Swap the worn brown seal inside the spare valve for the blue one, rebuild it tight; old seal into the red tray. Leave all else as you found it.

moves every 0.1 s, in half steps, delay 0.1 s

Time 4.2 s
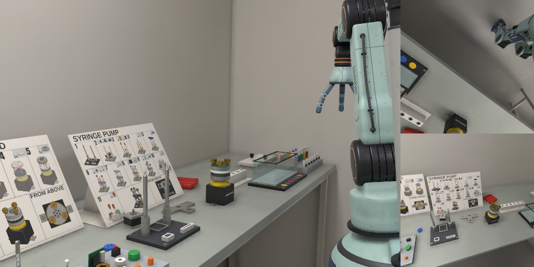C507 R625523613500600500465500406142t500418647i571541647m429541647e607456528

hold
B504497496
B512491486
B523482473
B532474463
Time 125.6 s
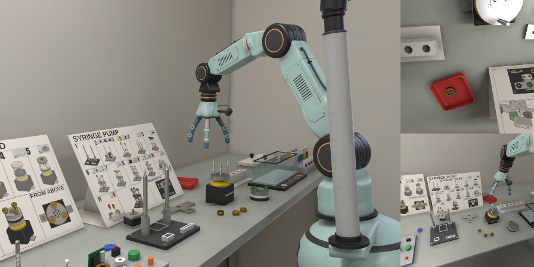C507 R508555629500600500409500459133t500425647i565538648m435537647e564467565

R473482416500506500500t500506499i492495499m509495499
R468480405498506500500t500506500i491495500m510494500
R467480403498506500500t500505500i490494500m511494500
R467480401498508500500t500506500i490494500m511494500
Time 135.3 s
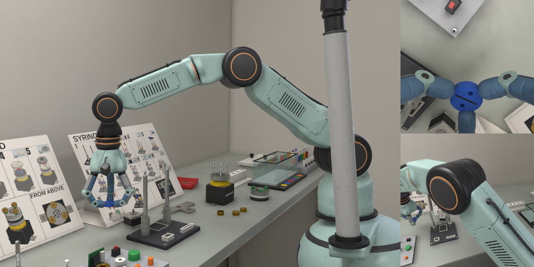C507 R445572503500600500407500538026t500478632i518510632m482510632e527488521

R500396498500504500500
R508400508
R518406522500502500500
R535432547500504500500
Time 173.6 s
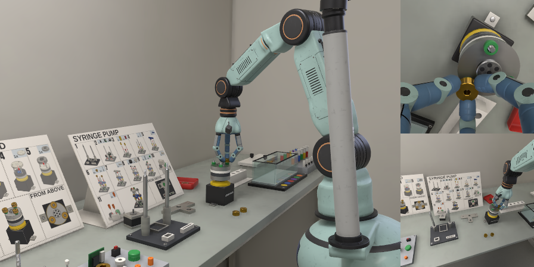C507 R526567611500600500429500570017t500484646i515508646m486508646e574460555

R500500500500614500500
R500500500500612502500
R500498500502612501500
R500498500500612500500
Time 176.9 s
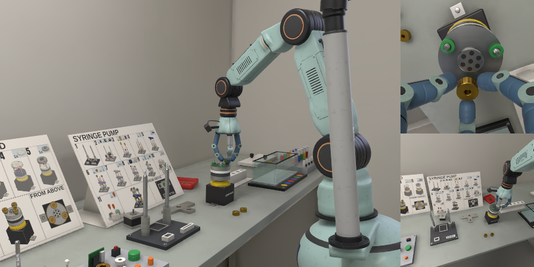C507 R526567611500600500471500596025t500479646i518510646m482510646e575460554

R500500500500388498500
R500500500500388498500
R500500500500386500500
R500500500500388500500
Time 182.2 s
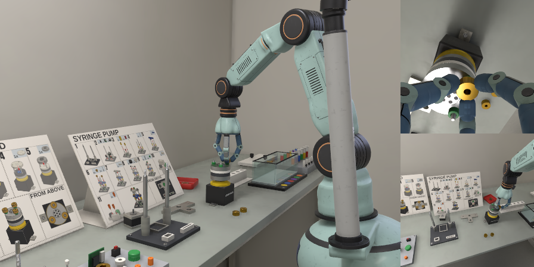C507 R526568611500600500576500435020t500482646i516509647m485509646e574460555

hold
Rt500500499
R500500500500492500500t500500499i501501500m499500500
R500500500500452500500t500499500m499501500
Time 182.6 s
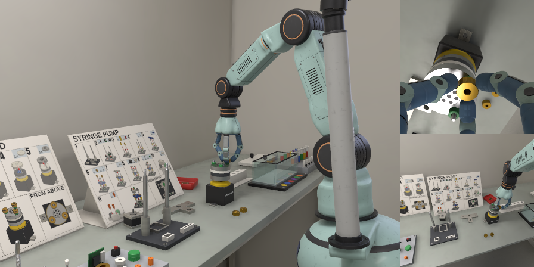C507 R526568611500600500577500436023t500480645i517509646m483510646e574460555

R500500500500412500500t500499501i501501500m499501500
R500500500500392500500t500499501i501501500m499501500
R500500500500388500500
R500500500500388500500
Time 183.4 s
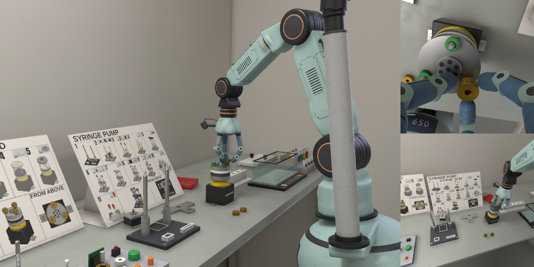C507 R526568611500600500561500579026t500479646i518510646m482511646e574460555

R500500500500388500500
R500500500500388500500
R500500500500388498500
R500500500500388498500
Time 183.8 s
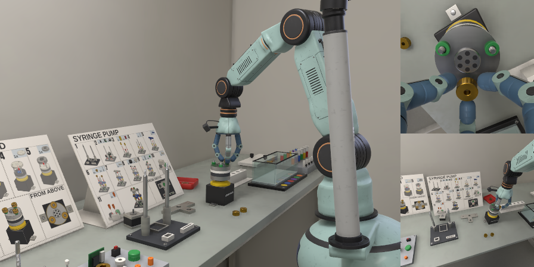C507 R526568611500600500481500598026t500479646i518510646m482511646e574460555

R500500500500390500500
R500500500500390500500
R500500500500388500500
R500500500500388500500
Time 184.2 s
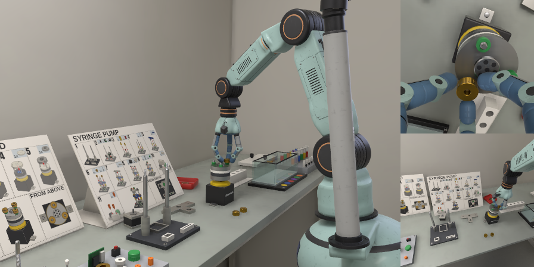C507 R526568611500600500414500551026t500479646i518510646m482511646e574460555

R500500500500386500500
R500500500500388500500
R500500500500388500500
R500500500502386500500
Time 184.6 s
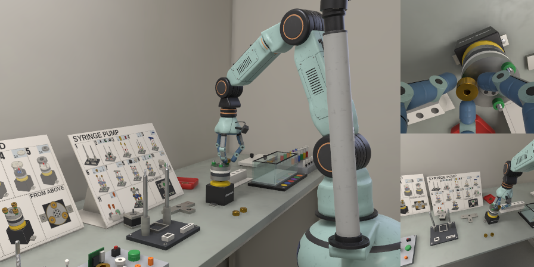C507 R526568611500600500405500469026t500479646i518510646m482511646e574460555

R500500500502386500500
R500500500500388498500
R500500500500388498500
R500500500500388500500
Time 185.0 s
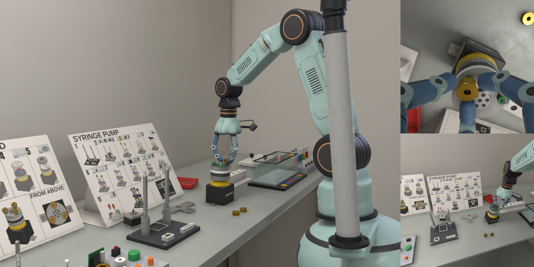C507 R526568611500600500461500408026t500479646i518510646m482511646e574460555

R500498500500388500500
R500500500500388500500
R500500500500394500500t500505500i496498500m503498500
R500500500500430500500
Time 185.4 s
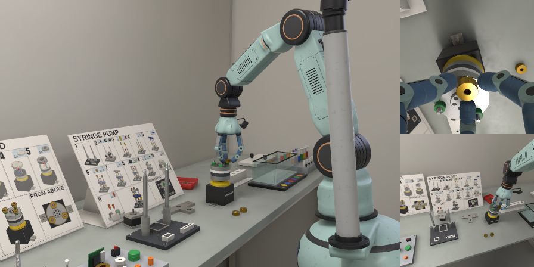C507 R526568611500600500541500409024t500480646i517510647m483511646e574460555

R500500500500474500500t500505500i496498500m503498500
Rt500499500i500499500m504498500
Rt500501499i499499499m500499500
R500500500500500500500t500509496i489493494m510494495
R500500500t500517492i480489488m517490489
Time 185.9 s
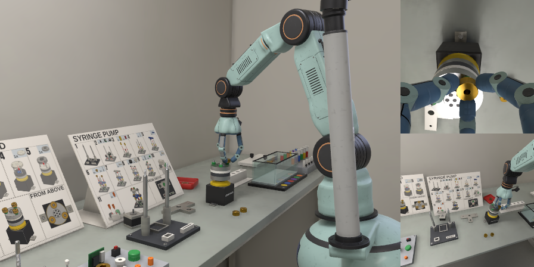C507 R526568611500600500552500414018t500483646i515509646m485508646e574460555

R500500500500506500500t500517492i480488488m519489488
R500500500500542500500
R500500498500582500500
R500498498500600500500t500516492i480489488m519488488
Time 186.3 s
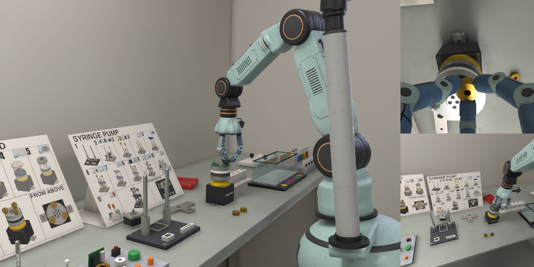C507 R526568611500600500522500403016t500484646i514508646m487509646e574460555

R500498500500602500500t500518490i477488485m521487486
R500500500500602500500t500521489i474486483m523485484
R500498500500602500500t500521488i473486482m524484482
R500498500500602500500
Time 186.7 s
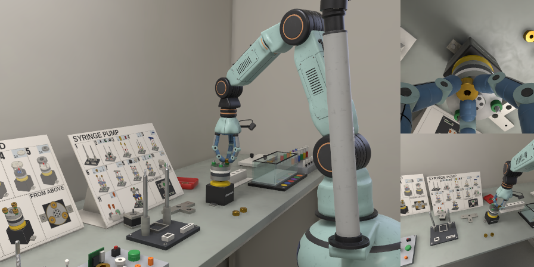C507 R526568611500600500448500415015t500485646i514508646m486509646e574460555

R500498500500602500500
R500498500500602500500
R500498500500602500500
R500498500500604502500
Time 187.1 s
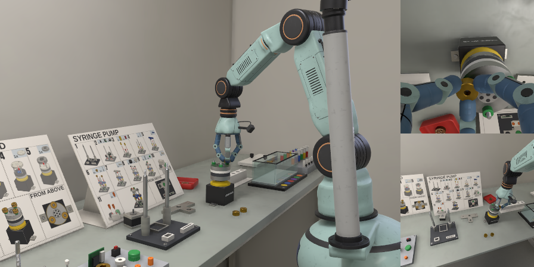C507 R526568611500600500403500474015t500485646i514508646m486508646e574460555

R500498500500604502500
R500498500500604500500
R500498500500602500500
R500498500500602500500
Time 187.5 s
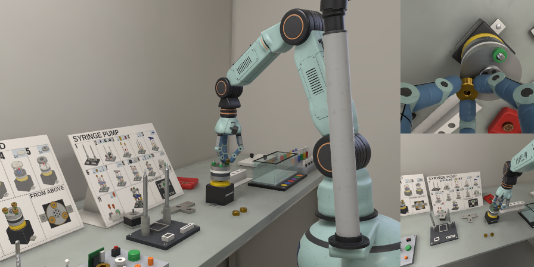C507 R526568611500600500414500550015t500485646i514508646m486508646e574460555

R500498500500602500500
R500498502500604500500
R500498500500602502500
R500498500500602502500
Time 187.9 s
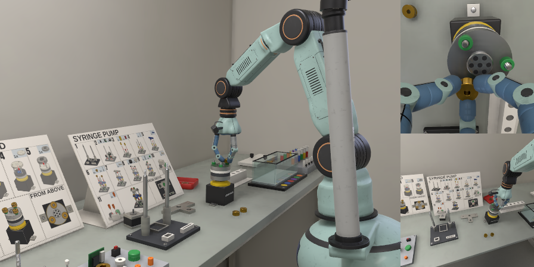C507 R526568611500600500473500596015t500485646i514508646m486508646e574460555

R502498500500602500500
R502498500500602500500
R502498500500604500500
R502498500500604500500
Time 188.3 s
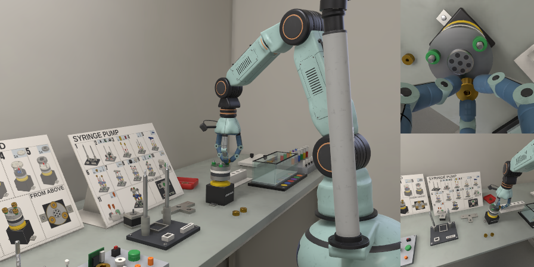C507 R526568611500600500548500588015t500485646i514508646m486508646e574460555

R502498500500602500500
R502498500500598500500
R502498500500594500500
R500498500500584500500i473488482m524483482
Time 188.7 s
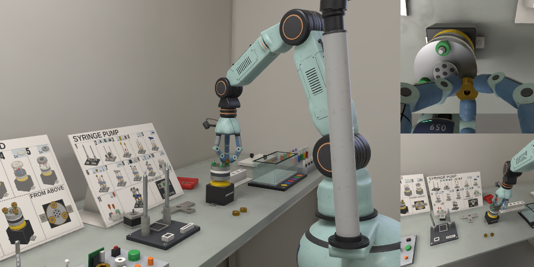C507 R526568612500600500595500533015t500485646i514508646m487509646e574460555

R500498500500576500500
R500498498502570500500t500516492i479491488m517486488
R500498498502566500500t500515492i481492489m516486489
R500498500500564500500t500516492i479491488m517485488
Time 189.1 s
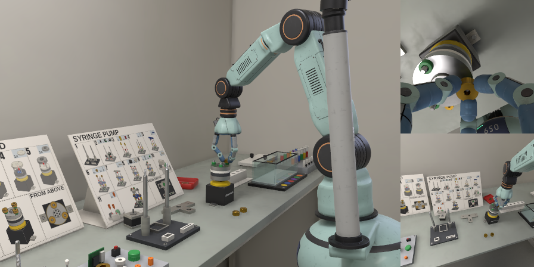C507 R526568611500600500598500479016t500484646i514508646m487509646e574460555

R500498500500562500500t500518490i476489485m519483485
R500498500500560500500t500520489i473488483m521481483
R500498500500556502500t500521488i472488482m521480482
R500498500500536502500
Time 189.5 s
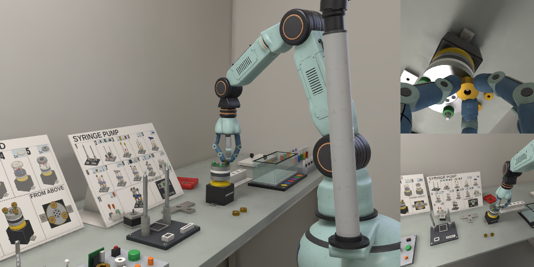C507 R526568611500600500579500439015t500485646i515507646m489510645e574460555

hold
Ri471490482m519478483
hold
hold
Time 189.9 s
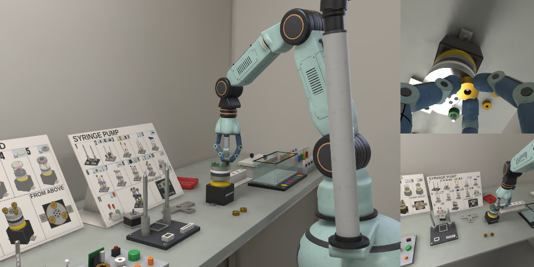C507 R526568611500600500576500435015t500485646i515507646m489510645e574460554

hold
R500496502m518477483
Rt501521488
Rt501521488i470491482
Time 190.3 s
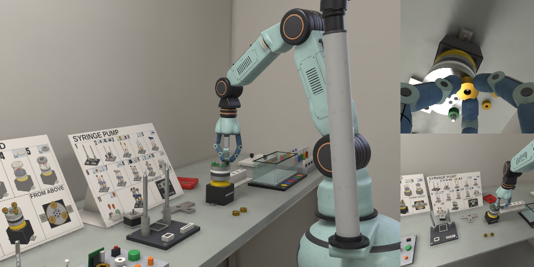C507 R526568611500600500576500435015t500485646i515507646m489510645e574460555

hold
Ri471491481m518476482
hold
hold
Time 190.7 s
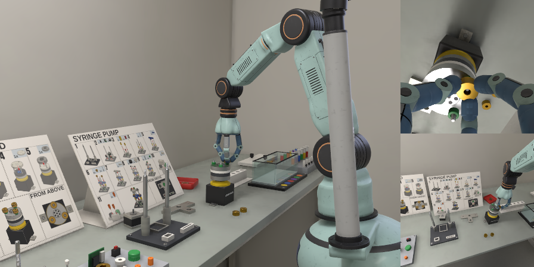C507 R526568611500600500576500435015t500484646i513509646m488510645e574460555

hold
Rt500511495i485494493m511490493
Rt500501500i500499500m501500500
Rt500498500i502501500m498501500
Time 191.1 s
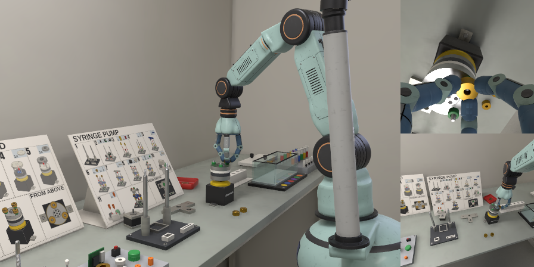C507 R526568611500600500576500435017t500484647i514510647m488511646e574460554

Rt500496500i503502500m497501500
Rt500496499i503501499m497500499
hold
hold
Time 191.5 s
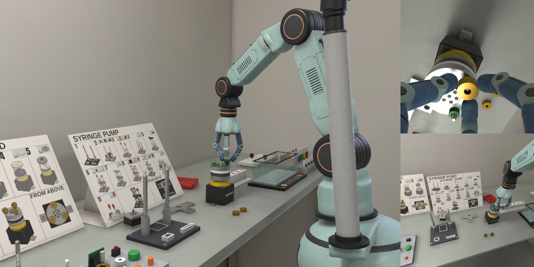C507 R526567612500600500576501435024t500479646i517511646m484512645e575460554

hold
Rt500499501i501500501m498500501
Ri501500501
Ri501500501m497500501
Rt500499500i501500500
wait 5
R500480500
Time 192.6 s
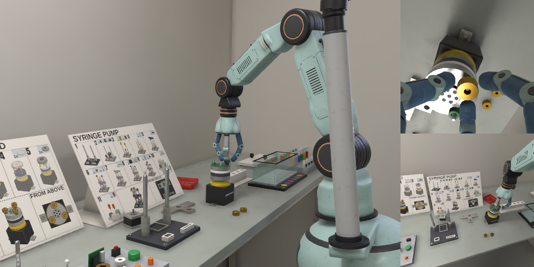C507 R526567612500600500576500435029t500477647i519511647m481512646e575460554

R501458498500494500500
R501454489500458498500
R501464481500420498500t500499500i502501500m498500500
R504480466500400500500
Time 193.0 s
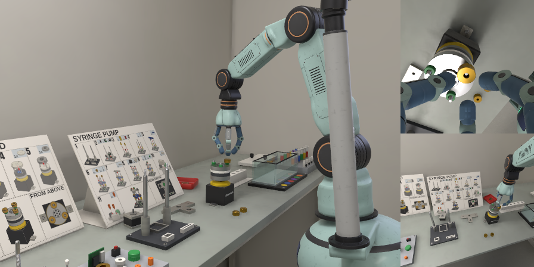C507 R526559609500600500592500461029t500477647i520511647m481512646e578458550

R506492451500396500500
R506500443500398500500
R508502442500398498500
R508502442498398499500
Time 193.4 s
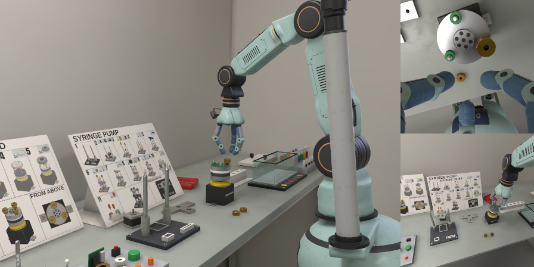C507 R528558598500600501593499537032t500476647i521512647m479512646e583455543

R506504443498398499500
R507504445500398500500
R507506447500400500500
R508510449498398500500
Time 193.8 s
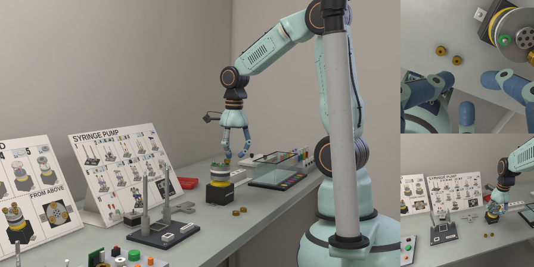C507 R529559585500600501541499591032t500476647i521512647m479512646e589454538

R505514455498398499500
R505520462498398499500
R504526466500398500500
R503532472500398500500
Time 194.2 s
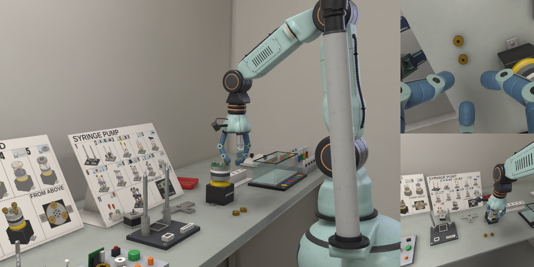C507 R531563577500600501465499594032t500476647i521512647m479512647e592454536

R503538479500398498500
R501544487498398499500
R500550492498398500500
R499554496500400500500
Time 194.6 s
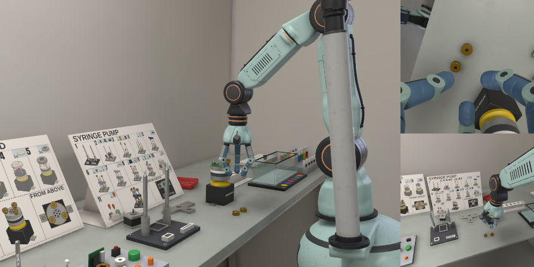C507 R531573573500600500410500543032t500476647i521512647m479512646e588454538

R500558498500398500500
R500558500500396500500
R500556500500404500500
R500552500500428500500
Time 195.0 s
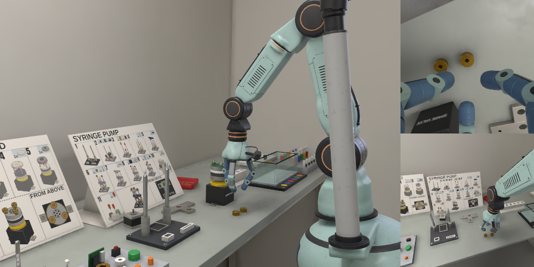C507 R531586573500600500405500470032t500476647i521512647m479512646e579456544

R500546500500458500500
R500526500500482502500
R500508500
R502500500
